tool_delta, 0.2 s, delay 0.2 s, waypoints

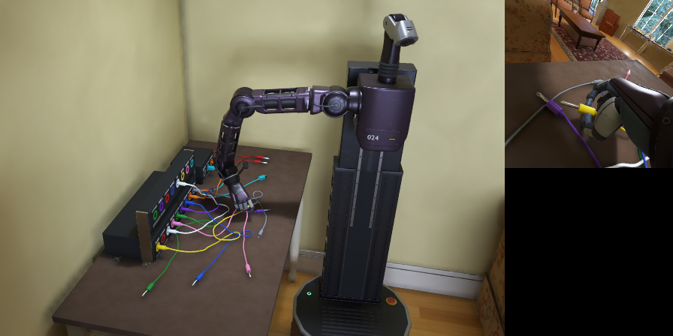R -5 1022 1527, 26 96 10, 38 0 -93, 2, tips 13 27 90, 19 48 92, 5 37 54, -8 34 49, -18 34 44. Base. Camera 1054, 1 48 88, 100 -1 0

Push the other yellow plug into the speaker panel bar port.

R508498470501500500498t504517491i499485490m500501499r500501499l500501499 B500500500
